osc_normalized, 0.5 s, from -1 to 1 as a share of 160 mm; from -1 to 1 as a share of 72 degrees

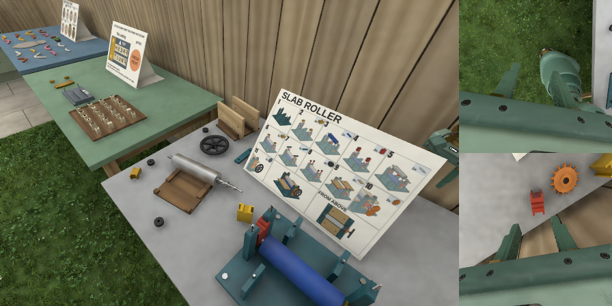R 480 -597 123, 1 0 -100, 95 30 1, 49. L 320 419 303, 0 0 -100, 19 -98 0, 50. Base. Head -6 43. Camera 153 -8 567, 73 -7 -68, -10 -100 0

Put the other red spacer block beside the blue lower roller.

[0.009, 0.049, -0.112, 0.000, 0.000, 0.000, 0.06, 0.000, 0.000, 0.000, 0.000, 0.000, 0.000, 0.10, 0.000, 0.000, 0.000, 0.000, 0.000]
